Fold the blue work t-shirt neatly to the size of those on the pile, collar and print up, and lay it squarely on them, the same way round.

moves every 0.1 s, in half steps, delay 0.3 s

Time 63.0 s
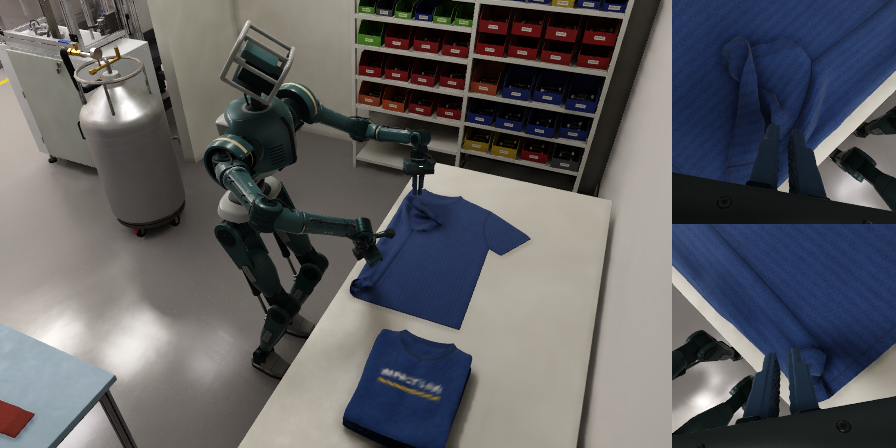C538 R520813590515594532549521415010e443734557 L568813683497595468402491484010e517778751

R504528511484472501500 L482528502515526495497
R504530511484474503500 L484528499513526495500
R504532509484476503495e532504524 L484530499511526496495
R504530509486476503500e532502526 L485530499511524496500
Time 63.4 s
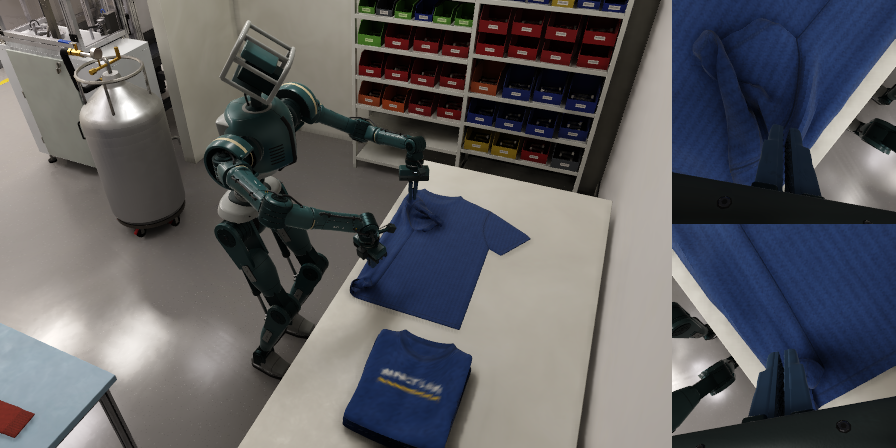C538 R521818594509598520568508427004e450734561 L563818684498598482400499506004e517778750

R504530507488476502500 L486530501511522496500
R501530506488478502500 L488530500510520498500
R501528504488480502500 L490526500508518498500
R501528506489480504500 L490526500508518498500
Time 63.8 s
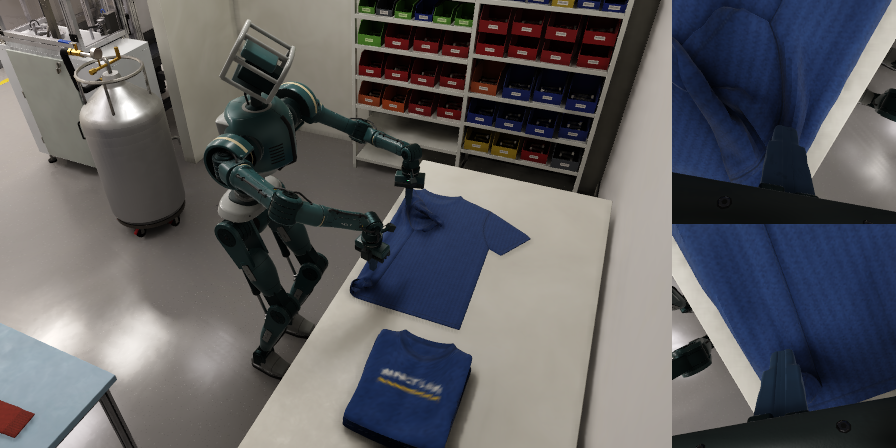C538 R522825596504599510580503440000e457735566 L560825684499600491403501525000e516779749

R500524502491482504500 L492524500508516498500
R499514496 L502516489
R496506489 L510506478500502498500
R495502485500500500500 L515500472
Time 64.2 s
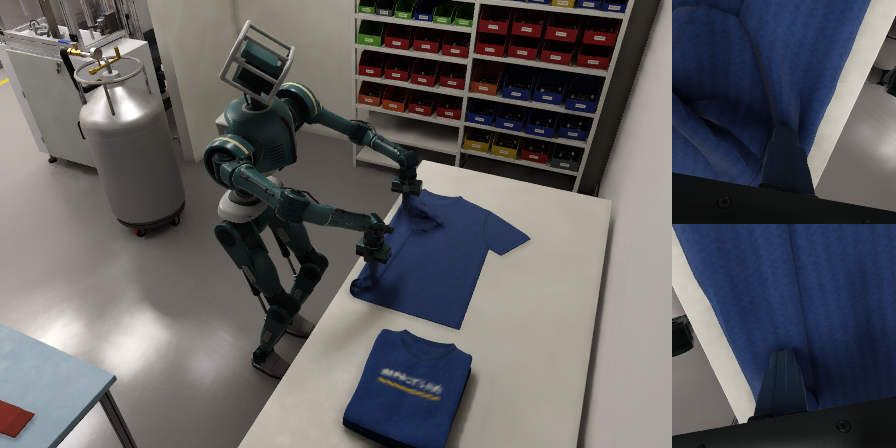C538 R522831597501600502589500454000e461738571 L558830684500600498408500539000e516780747

R493500485 L519500474499500496500
R494500483 L519500474499500496500
R494500481 L519500476497500496500
R492500481 L524500477497500495500
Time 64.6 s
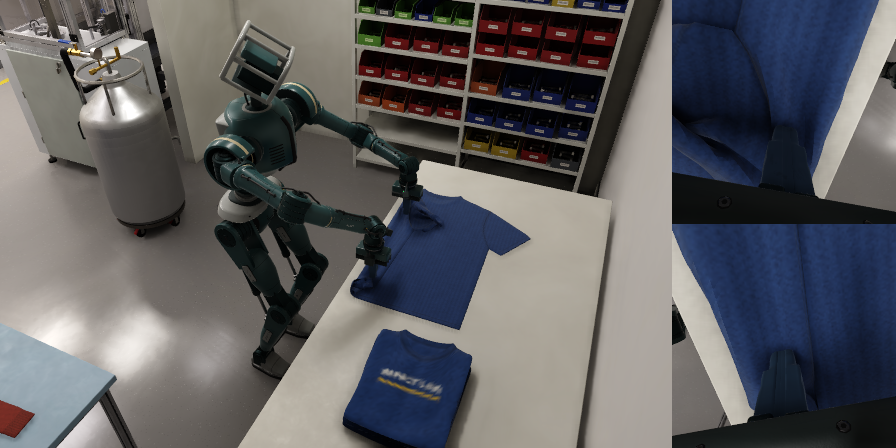C538 R522833596500600500591500458000e461739571 L559833680501600499409501542000e517781743

R492500481 L524502479497500495500
R494500481 L525500481499500494500
R494500479 L527500482499500494500
R494500479 L527500482497500495500
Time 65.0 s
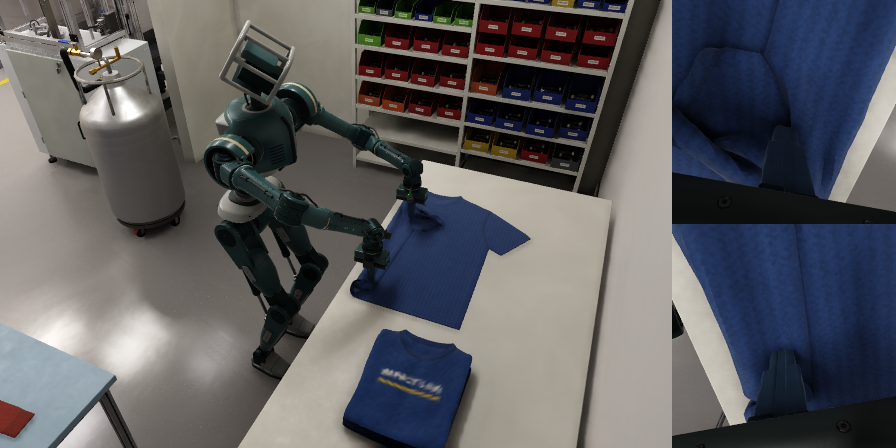C538 R520833592500600500591500458000e459739569 L563833675503600498409503542000e518780737

R491502477 L528500486496500493500
R491502477 L531500490496500493500
R493500477 L534500495496500493500
R493500477e493494493 L535500501496500491500e506490501
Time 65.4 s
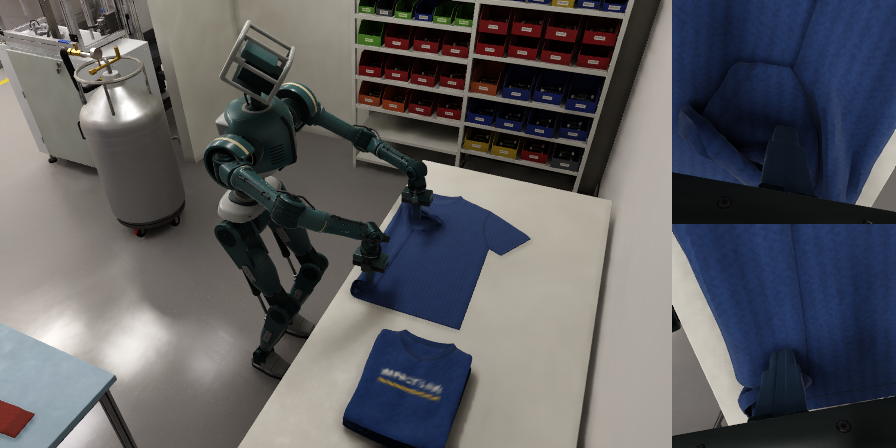C538 R519833587500600500591500458000e457739567 L569833671507600497410508542000e519779733

R494500479 L536500507496500489500
R494500479 L539500512496500491500
R494500479 L537498513494500493500
R495500485 L524498507497500495500
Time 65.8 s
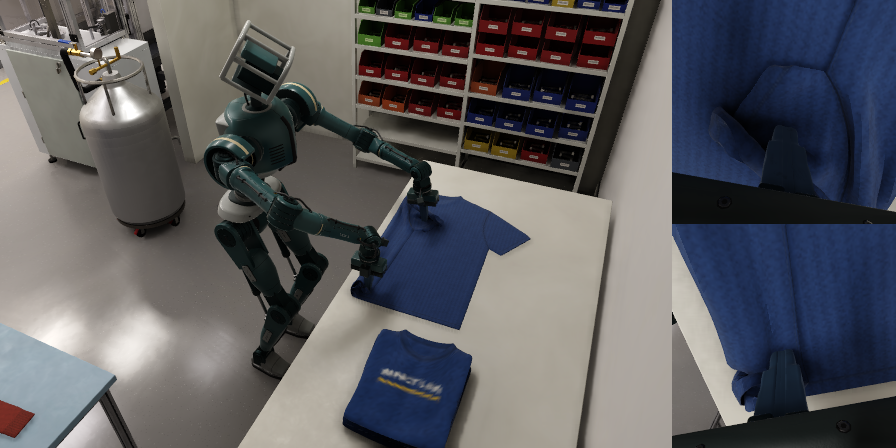C538 R518833583500600500591500458000e455739565 L575833669512599494410513542000e521778731

R499500494
hold
hold
hold
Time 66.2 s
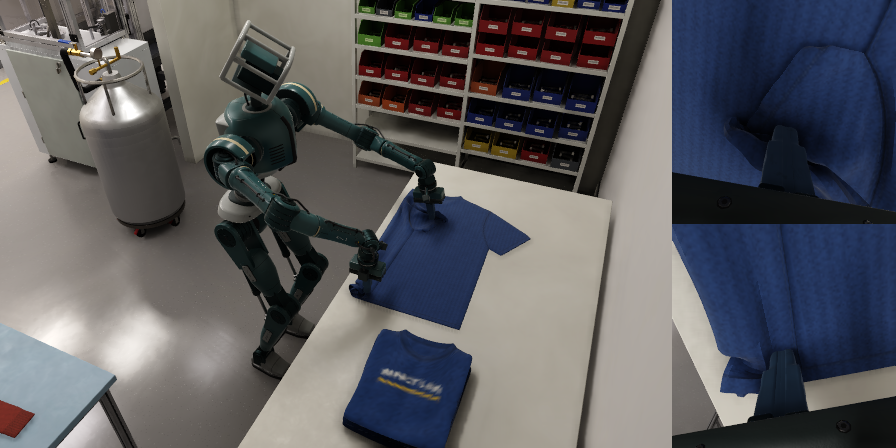C538 R516833578500600500591500458000e453739563 L583833672518598491411521542000e521777731

hold
R499502496 L507502503500500498500
R498502492 L516502507497500496500
R498502488 L524502507497500496500
R497502486 L526502509499500496500
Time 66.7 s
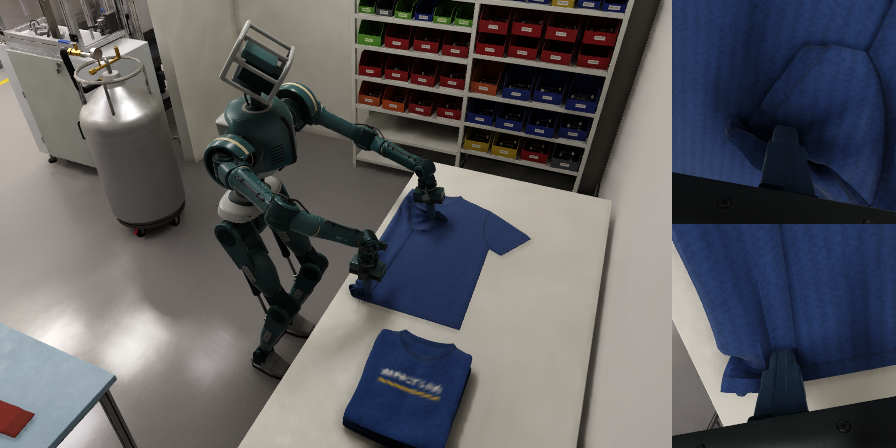C538 R516833578500600500591500458000e453739563 L583833672519598491412521542000e521777731

R498502482 L528500508499500494500
R498502482 L531500512497500495500
R500500482 L533500512497500495500
R502500479 L533500514497500495500
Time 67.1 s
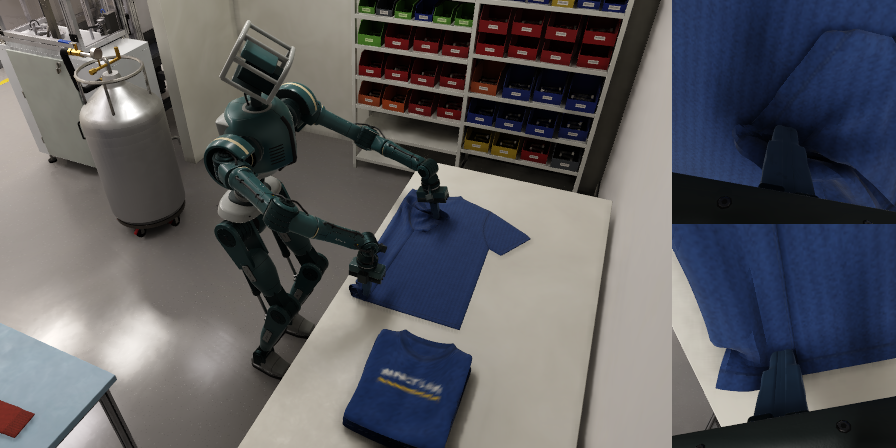C538 R516834576500600500591500458000e452739563 L587833673521597490412524542000e522776731

R501502477 L533500514497500495500
R501502475 L536502515497500495500
R505500474 L535500513499500494500
R505500476 L533500514499498494500
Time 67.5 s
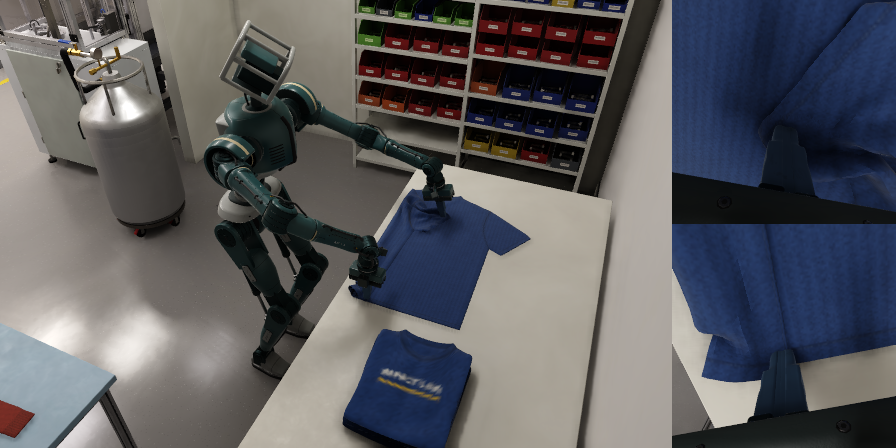C538 R516834572500600500591500458000e451740562 L594833676525596488413528541000e522775730

R506502478 L531500514497498495500
R506500480500500500510 L525500513497500496510
R506490489500500500507 L514490509500500498507
R503478495500500500513 L499478504502500502509
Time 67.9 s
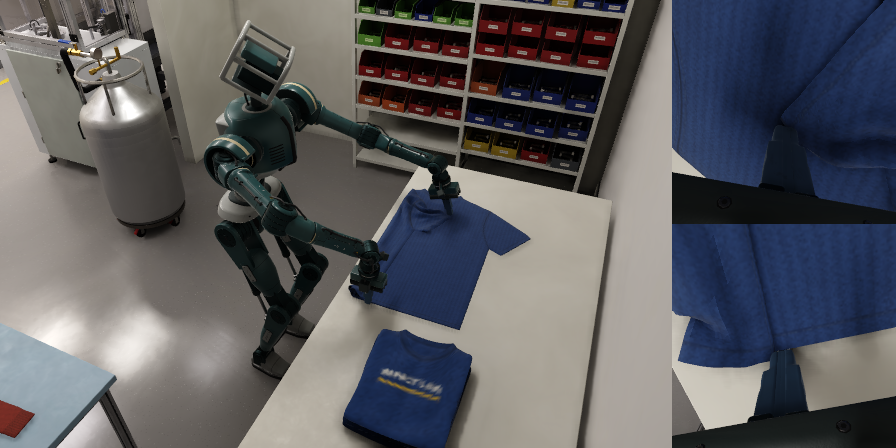C538 R517834567500600500591500458000e451741562 L601834679529595487414532540000e524773728

R502466498e497472496 L491468504503500504500
R502460500500500500517e493470495 L487462505503500505514
R504454499e493472493 L486456503503500505500
R502452500500500500508 L486452503503500505509
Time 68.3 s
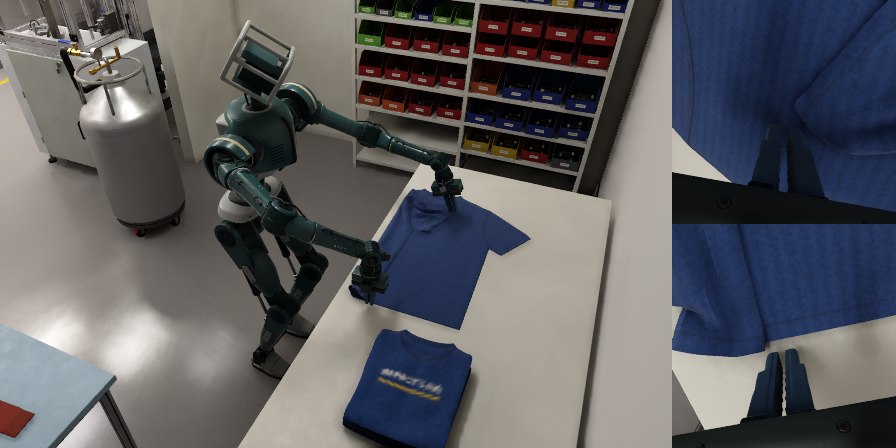C538 R518831564500600500591500458010e451741562 L604831681529595486414532540012e524771727

R502454500 L484456503504500507500
R504458499500500500505 L486460503502500508505
R502466500 L488466502501500506500
R502474500 L493474504503500504500
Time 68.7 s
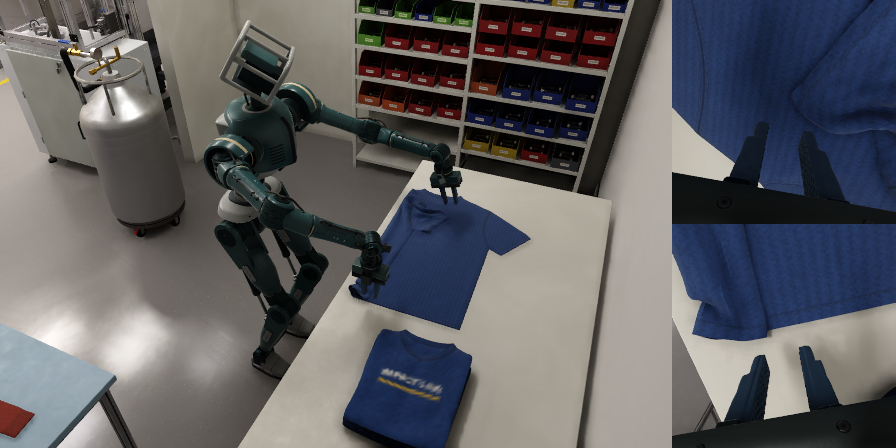C538 R518823564500600500591500458030e450735561 L602822681526596488413529541030e525769731

R500486500 L494486501
L498496500
L500500500
hold
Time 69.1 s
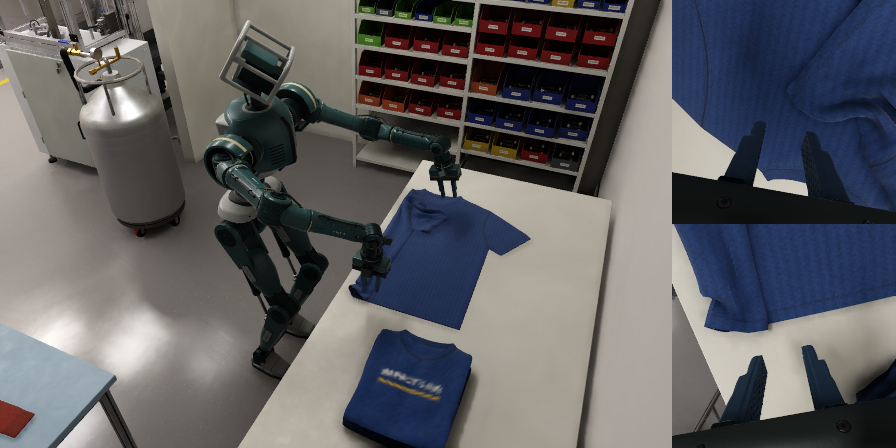C538 R519815564500600500591500458035e448732560 L599815682522597490412524541035e526767732

hold
hold
hold
L502500498
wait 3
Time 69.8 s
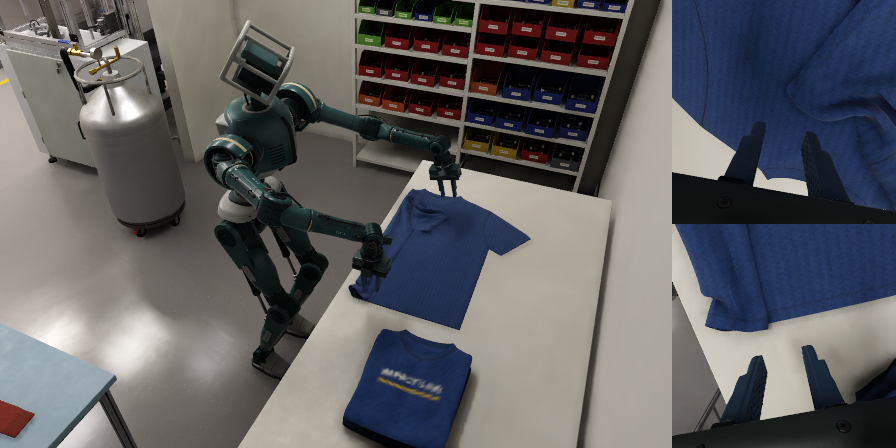C538 R519815564500600500591500458035e448731560 L599814682522597490412524541035e526766732

R492500510500500500493 L485502497501500504495e501498506
R482500520500500500483 L470502492501500506489
R473502528 L457502488504500507500
R468504535500500500487 L450506486504500509491
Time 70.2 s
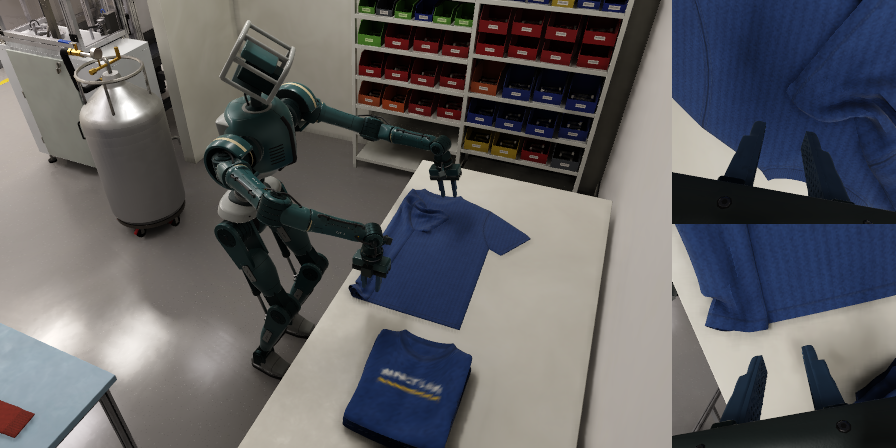C538 R518815564500600500591500458035e448731560 L599814682522597490412524541035e526766732

R467508537e482486491 L448510486504500511500
R467512537500500500491e484486493 L446514485504500511495
R470516533 L448518486506500511500
R475520526 L452522487506500511500
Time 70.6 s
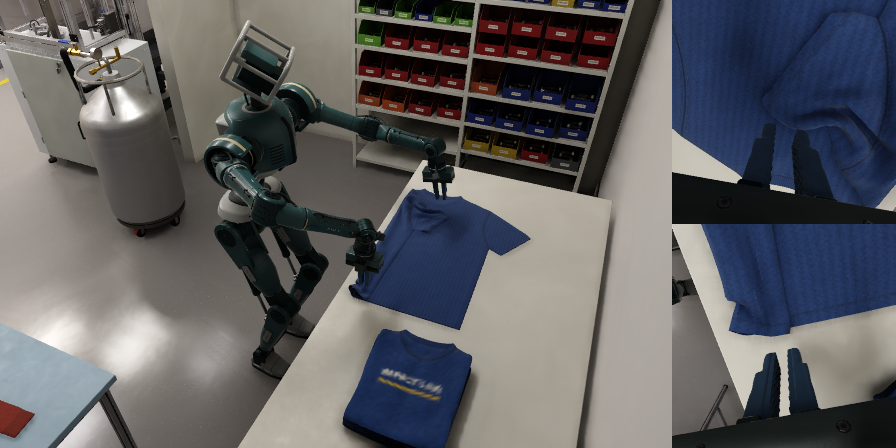C538 R512815570500600500591500458008e445730558 L590815679516598492411518542018e526768734

R481524516 L459526490504500511500
R488528511e497522496 L468526492502500510500
R493532506e495532495 L474530495504500507500
R495536503 L478538494504500507500
